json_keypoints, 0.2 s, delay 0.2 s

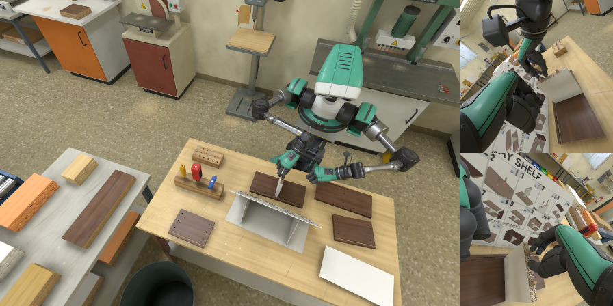R 583 -22 189, 12 -2 -99, 94 -31 12, 15, tips 15 32 124, 24 62 125, 6 62 125, -10 41 65, -22 39 59. L 553 102 209, 11 -29 -95, -37 88 -31, 0, tips 21 -44 80, 18 -48 125, 6 -44 74, -10 -41 66, -22 -39 60. Base. Camera 1291 56 1209, -52 -30 -80, -54 84 3
{"right": {"points": [569.3, -19.6, 307.9, 566.7, -16.5, 186.7, 599.9, -27.4, 190.8], "thumb": [14.9, 31.6, 124.2], "index": [23.6, 61.5, 124.9], "middle": [6.0, 62.0, 124.9], "ring": [-9.7, 40.6, 65.5], "little": [-21.6, 39.0, 59.0]}, "left": {"points": [539.0, 136.6, 322.6, 549.1, 110.7, 205.5, 556.4, 93.1, 211.7], "thumb": [21.1, -44.3, 80.4], "index": [17.6, -47.8, 124.6], "middle": [6.5, -43.7, 74.4], "ring": [-10.4, -40.5, 65.9], "little": [-22.5, -38.9, 60.0]}, "base": [0.0, 0.0, 0.000]}

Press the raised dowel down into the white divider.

{"right": {"points": [572.6, -18.9, 282.6, 566.6, -16.8, 161.5, 600.4, -27.7, 164.9], "thumb": [14.8, 31.5, 124.2], "index": [23.6, 61.4, 125.4], "middle": [5.9, 62.1, 124.9], "ring": [-9.7, 40.6, 65.7], "little": [-21.4, 39.0, 59.0]}, "left": {"points": [541.2, 136.6, 321.4, 551.1, 110.7, 204.2, 558.4, 93.1, 210.4], "thumb": [21.1, -43.8, 80.4], "index": [16.9, -47.9, 124.4], "middle": [6.5, -43.7, 74.3], "ring": [-10.4, -40.6, 65.8], "little": [-22.7, -38.6, 60.6]}, "base": [-0.1, 0.2, 0.000]}
